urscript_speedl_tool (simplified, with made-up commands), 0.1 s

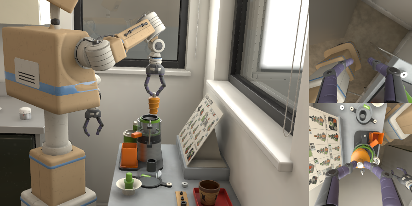R 13 396 1682, 0 100 -1, -100 0 -3, 12, tips 0 -15 145, 0 13 145. L -326 692 1881, 0 100 -1, 87 0 50, 35, tips 0 26 146, 0 -26 146. Base. Camera 1525, 1 26 97, 100 -4 0

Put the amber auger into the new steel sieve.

right: speedl(in_tool([-0.080, 0.052, 0.113, 0.00, 0.00, 0.00]), a=5)
right: rq_move(255)
right: set_thumb([0.000, 0.000, 0.000])
right: set_index([0.000, 0.000, 0.000])
left: speedl(in_tool([0.000, 0.000, 0.000, 0.00, 0.00, 0.00]), a=5)
left: rq_move(184)
left: set_thumb([0.000, 0.000, 0.000])
left: set_index([0.000, 0.000, 0.000])
set_base([0.000, 0.000, 0.00])
